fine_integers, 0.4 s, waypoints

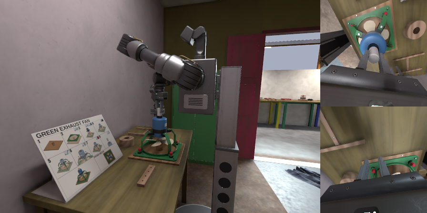R 398 -215 141, -2 7 -100, -99 -11 1, 27. L 301 3 291, 0 0 -100, 90 -44 0, 28. Base. Camera -50 950 459, 34 -93 -14, -94 -34 0
39789,-21544,14140,-23067,20714,878,2665,30147,285,29141,26587,16652,-32,2802,0,0,0

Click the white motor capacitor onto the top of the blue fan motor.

39807,-21561,14153,-23066,20712,883,2665,30139,302,28083,26599,16793,-32,0,-34,0,0
